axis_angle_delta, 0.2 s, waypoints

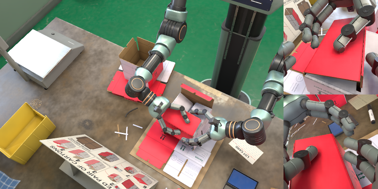R 575 14 212, 6 91 -42, 88 -24 -40, 38, tips 0 -28 145, 12 27 146, -12 28 146. L 557 42 205, 21 -89 -41, -96 -26 7, 104, tips 0 61 145, 12 -60 147, -12 -60 146. Base. Camera 943 203 1151, -37 -36 -85, -55 83 -12

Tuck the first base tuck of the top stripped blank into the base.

right position: -0.1 -0.1 -0.2; rotation: -0.40 0.70 -0.59 0.5; gripper: 3.8; thumb: 0.0 0.0 0.0; index: 0.0 0.0 0.0; middle: 0.0 -0.1 0.0
left position: 0.3 0.0 -0.3; gripper: 10.5; thumb: 0.0 0.0 0.0; index: 0.0 -0.1 0.0; middle: 0.0 0.0 0.0
